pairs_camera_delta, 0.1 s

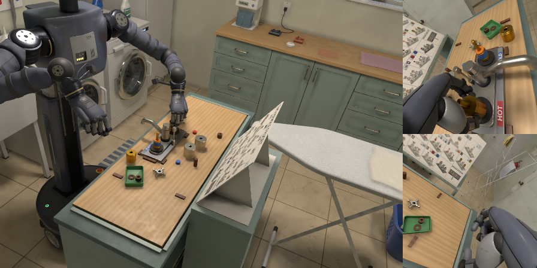R -340 -1 1047, -12 80 58, 87 37 -32, 21, tips 16 22 107, 17 71 108, 6 44 74, -10 40 66, -22 38 59. L -127 -49 1484, -13 80 59, -17 -60 78, 33, tips 15 -22 124, 24 -70 125, 6 -70 125, -10 -40 58, -21 -40 53. Base. Camera 1774, 12 -80 -58

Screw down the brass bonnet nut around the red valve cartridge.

R: position x=+0 y=+0 z=+0 grip=-1 index index_x=+0 index_y=+0 index_z=+0 middle middle_x=+0 middle_y=+0 middle_z=+0 ring ring_x=+0 ring_y=+0 ring_z=+0 little little_x=+1 little_y=+0 little_z=-1 | L: position x=+1 y=+0 z=+0 rotation rx=-3.2 ry=+18.7 rz=+14.0 grip=-15 thumb thumb_x=+0 thumb_y=-20 thumb_z=-5 index index_x=-1 index_y=+10 index_z=-2 middle middle_x=+0 middle_y=+11 middle_z=-4 ring ring_x=+0 ring_y=-1 ring_z=-1 little little_x=+0 little_y=-1 little_z=-1 | base forward=+0 left=+0 turn_left=+0.0
